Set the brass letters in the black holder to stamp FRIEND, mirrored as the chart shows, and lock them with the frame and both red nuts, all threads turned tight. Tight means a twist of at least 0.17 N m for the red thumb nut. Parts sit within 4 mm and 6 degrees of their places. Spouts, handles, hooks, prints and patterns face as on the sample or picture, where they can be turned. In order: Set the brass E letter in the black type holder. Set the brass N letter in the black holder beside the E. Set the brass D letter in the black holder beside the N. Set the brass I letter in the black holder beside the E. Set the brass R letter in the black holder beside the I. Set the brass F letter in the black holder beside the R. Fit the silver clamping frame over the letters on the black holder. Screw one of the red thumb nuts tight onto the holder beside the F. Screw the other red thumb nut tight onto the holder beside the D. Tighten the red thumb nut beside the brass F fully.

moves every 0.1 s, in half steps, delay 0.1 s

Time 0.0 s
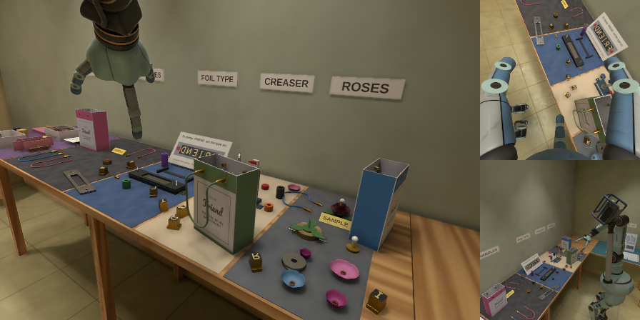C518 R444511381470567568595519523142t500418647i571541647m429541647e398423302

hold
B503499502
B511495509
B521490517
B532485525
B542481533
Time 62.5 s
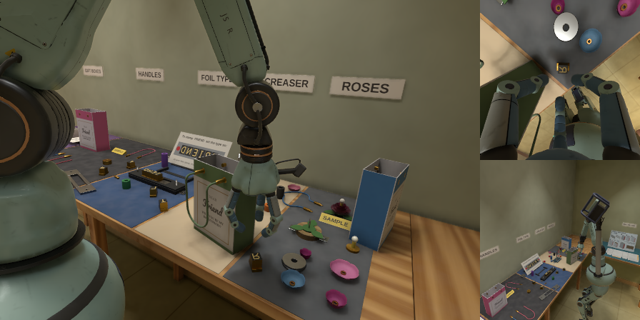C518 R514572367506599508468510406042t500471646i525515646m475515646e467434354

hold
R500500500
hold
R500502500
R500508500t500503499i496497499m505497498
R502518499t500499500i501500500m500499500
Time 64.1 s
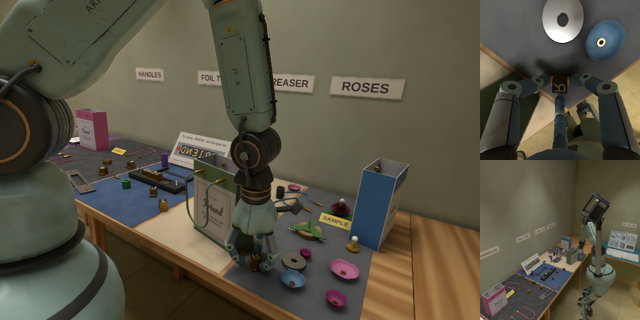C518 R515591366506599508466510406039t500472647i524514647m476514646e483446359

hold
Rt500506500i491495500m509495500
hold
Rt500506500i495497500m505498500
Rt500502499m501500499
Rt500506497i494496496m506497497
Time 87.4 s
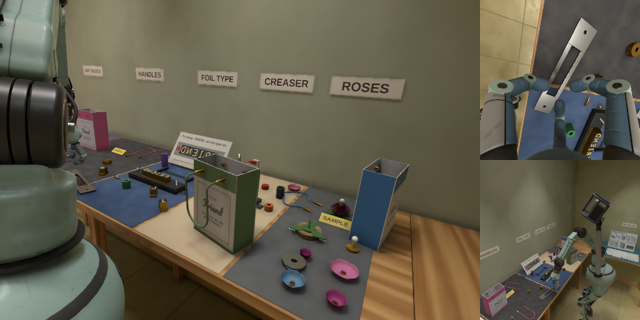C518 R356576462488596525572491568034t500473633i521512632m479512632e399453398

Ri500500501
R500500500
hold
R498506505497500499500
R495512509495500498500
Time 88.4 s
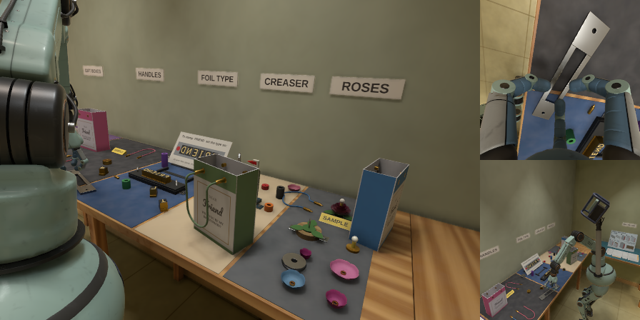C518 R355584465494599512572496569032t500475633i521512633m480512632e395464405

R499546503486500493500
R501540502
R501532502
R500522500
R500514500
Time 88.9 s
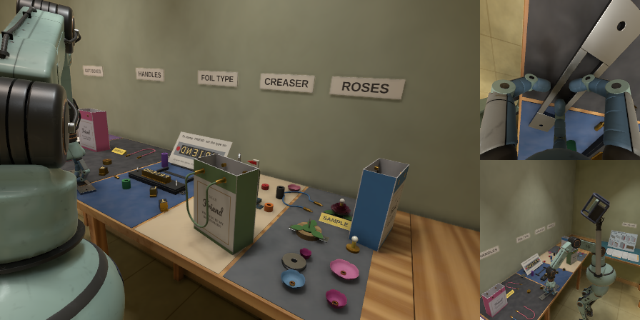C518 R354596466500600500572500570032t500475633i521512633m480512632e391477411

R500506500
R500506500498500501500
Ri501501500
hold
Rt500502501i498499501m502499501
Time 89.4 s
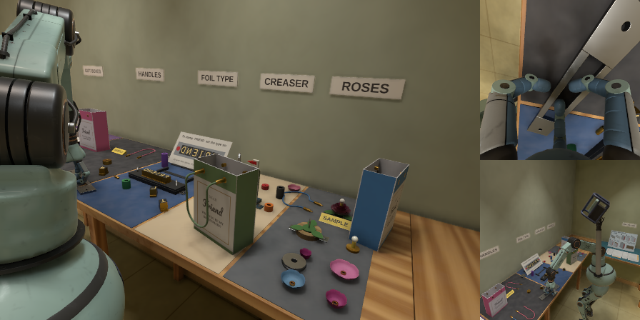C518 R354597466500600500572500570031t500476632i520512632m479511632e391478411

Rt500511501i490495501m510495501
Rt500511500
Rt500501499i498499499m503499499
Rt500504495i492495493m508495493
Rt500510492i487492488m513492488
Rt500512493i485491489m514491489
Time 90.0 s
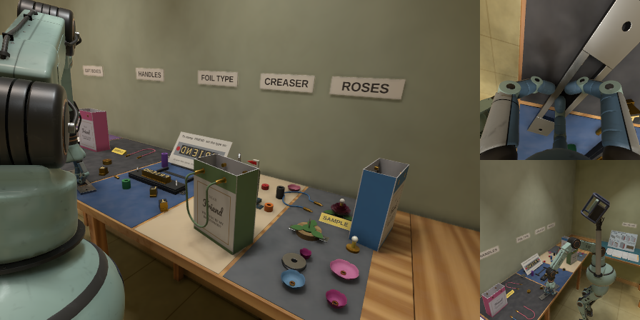C518 R354598466500600500572500570015t500483631i513508631m487508631e391478411

Rt500513494i490491493m510491493
Rt500513493i493491495m507491494
Ri494490495m507490494
Rt500513491i494490494m507490493
hold
R500494500
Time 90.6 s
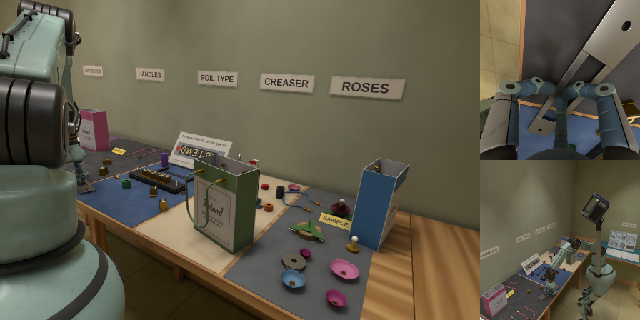C518 R354598466500600500572500570007t500484631i506507629m493507629e391478411

R500482500t500514491i495489494m506489493
R500456500
R503432501t500515489
R514414503509498505500t500513491i491491490m510491489
R530410505519496509500
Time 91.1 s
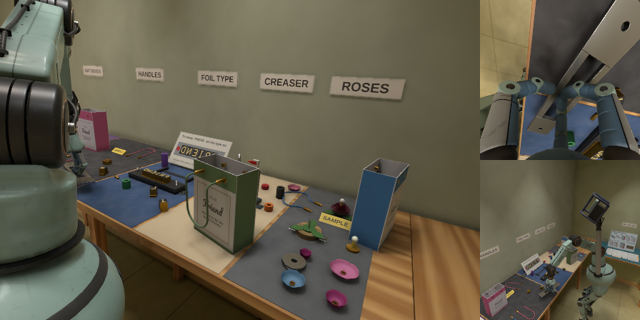C518 R355584466498600503571499570007t500484632i506507629m493507630e394468407

R551420509529496512500
R569440514531494511500
R585462521522492506500
R595480525512492497500
R599492528506494493500
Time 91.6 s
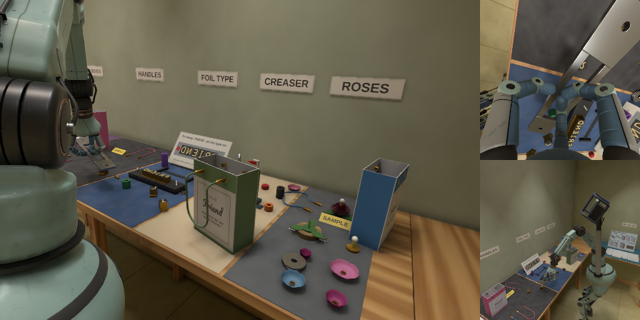C518 R372570471491597523568490573007t500484632i506507629m493507630e407452399

R599496530503494492500
R600498527501492493500
R601498529501492493500
R601500529501492491500
R600500527501492491500
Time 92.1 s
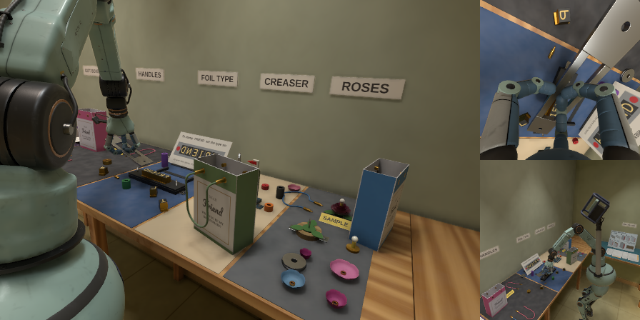C518 R403569480495597525561483578007t500484632i506507629m493507630e422451401

R600500527501494491500
R601500529501494491500
R599506528491492493500
R592516529478492494500
R581534527471494497500
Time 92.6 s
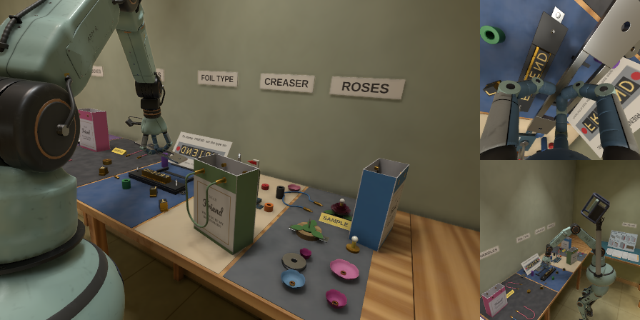C518 R428571486500598520554484582007t500484632i506507629m494507630e430455404

R566552522469496498500
R540562513478498499500
R518564506488500498500
R504548500497500499500
R500530500
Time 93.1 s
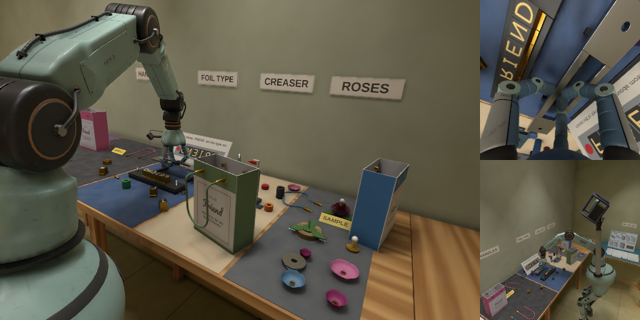C518 R440586490500600499552501585007t500484632i506507629m494507630e437474417

R500516500
hold
hold
hold
R497504499
R497512499
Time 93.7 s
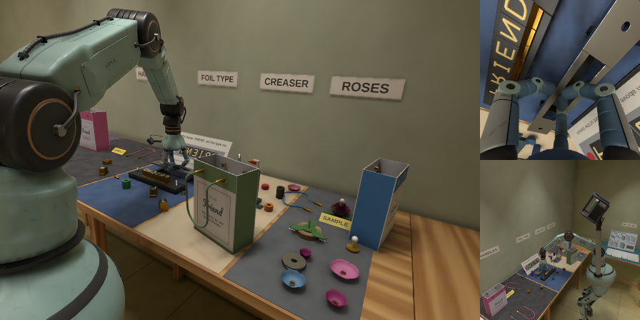C518 R440589490500600500552500585007t500484632i506507629m494507630e437477418

R497518499
R500520500
R500518500
R500512500
R498506501
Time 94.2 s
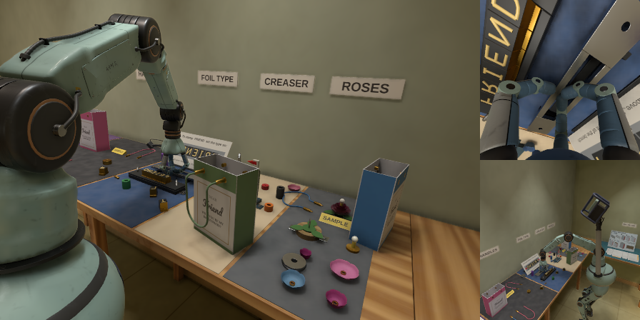C518 R440593490500600500552500585007t500484632i506507629m494507630e437479420

hold
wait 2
Rt500507496i495495496m505495496
R500498500t500501500i499500500m501500500
R500494500t500498500i502501500m498501500
R500490500t500496500i504502500m496502500
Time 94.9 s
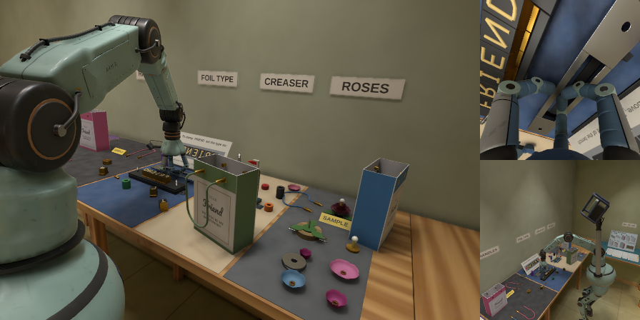C518 R440594490500600500552500585009t500483632i507508630m493508630e436480420

R500482500t500490500i511505501m489505501
R502476499t500484503i522511508m479511508
R503476501t500480511i529514516m472514516
R504480505t500480513i523511514m478511514
R504484509i514507508m486507508
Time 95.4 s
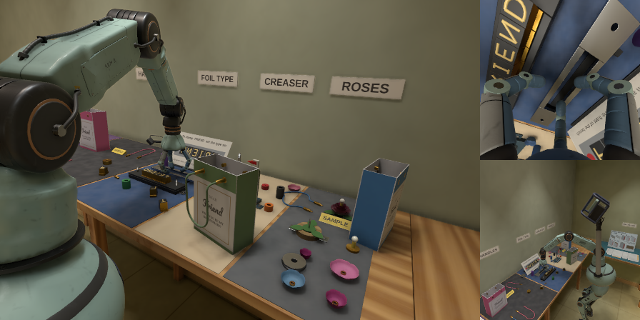C518 R440589490500600500552500585059t500463640i532520642m468520642e437477418

R507488512
R508492514
R507496512
R506496510t500498500i501500500m499500500
R506498510
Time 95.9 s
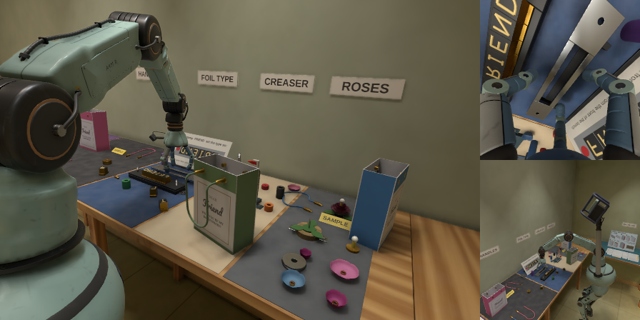C518 R442586493500600500552500585078t500453646i541524646m459524647e437478419

R504502509
R502508506
R502512504
R501518502
R500522500
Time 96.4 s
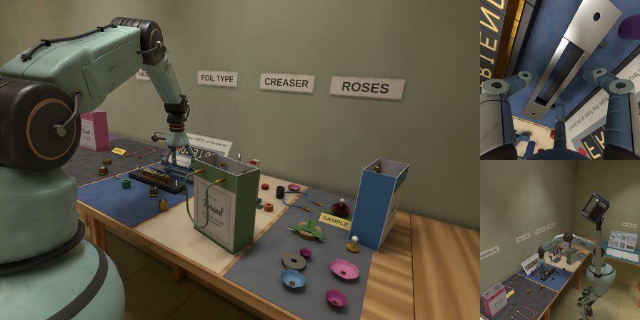C518 R443588495500600500552500585079t500452647i541524646m459524647e438482420

R500522500
R500516500
R500512500
hold
hold
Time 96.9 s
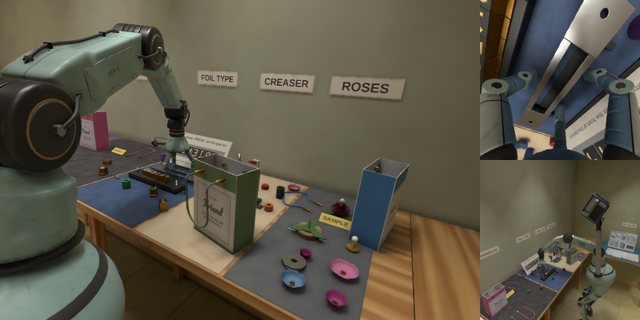C518 R443592495500600500552500585079t500452647i541524646m459524647e438484421

hold
Rt500509494i490494490m510494490
Rt500512491
Rt500512490i488493488m512493488
Rt500508496i495497494m499500501
Rt500502503i496496496
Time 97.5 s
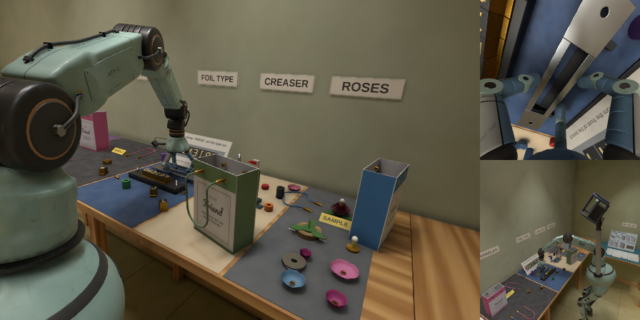C518 R443592495500600500552500585057t500460638i529519635m471519636e438484421

Rt500504502i498496500m503496499
Rt500508499i494494499m510492494
Rt500513496i491493497m513491492
Rm508494496
Ri494493497m503494498
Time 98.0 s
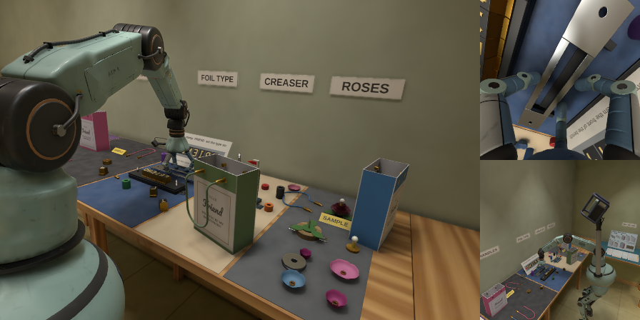C518 R443592495500600500552500585051t500459642i524518634m476518635e438484421

Ri496492498m501493500
Ri497491498
hold
R500496500
R500488500i498490497m500493499
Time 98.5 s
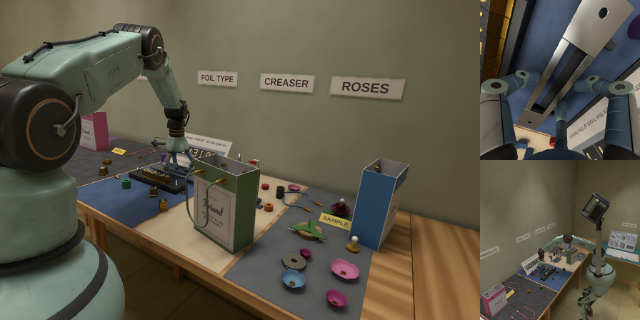C518 R443592495501600500552500585051t500459641i523518635m476518635e438484421

R498474496
R493458488i499490497m499493499
R480450474503500501500
R464452455509500501500
R453460439
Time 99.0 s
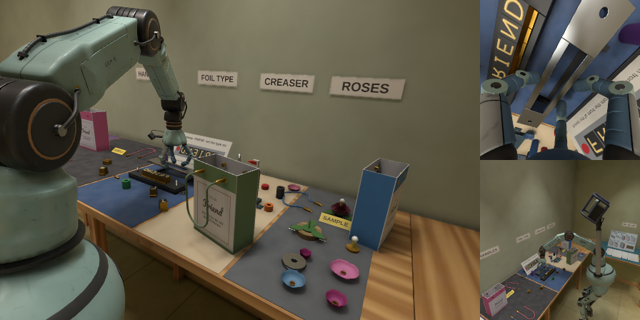C518 R440583491500600502552498585051t500459642i523518634m476517636e437476418

R453472435498502501500i500489497
R457490444492502501500
R468508459490502502500
R481520475492500501500
R492520490
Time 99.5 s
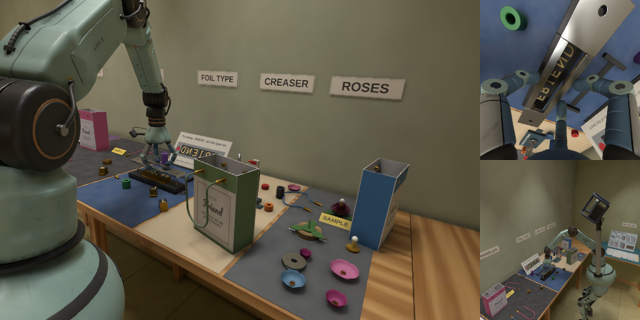C518 R429580477500600500553500585051t500458642i524517634m476517636e432462410

R498514496498500501500
hold
R500500500
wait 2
R501500502501502497500
R502504504501504493500
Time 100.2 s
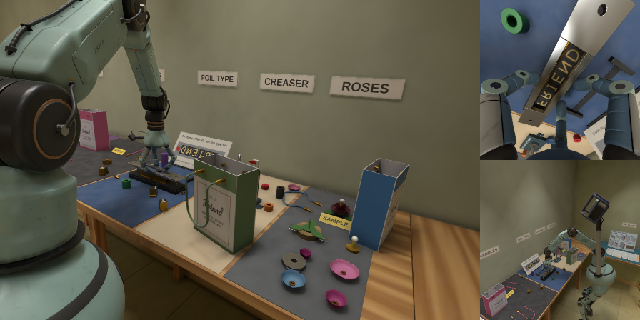C518 R428583476499600498553502585051t500458642i524517634m476517636e432463411

R500506504501502493500
R499506503
R500504500
R500504500
R500504500
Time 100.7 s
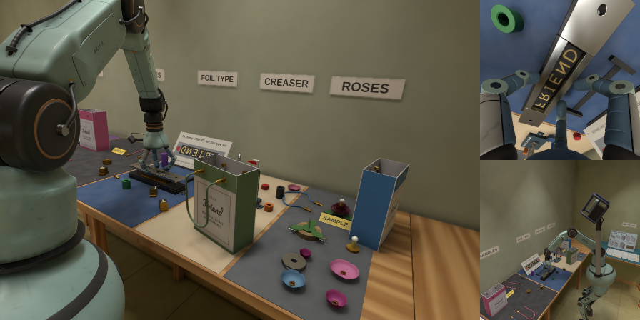C518 R428584477503600499554499584051t500458642i524517634m476517636e430464412

R500506500
R500508500
R500510500
R500510500
R500508500
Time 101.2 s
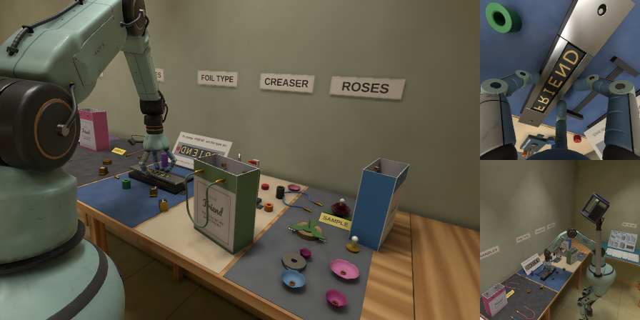C518 R428587477503600499554499584051t500458642i524517634m476517636e430466413

R500508500
R500508500
R500508500
R500508500
R499506498
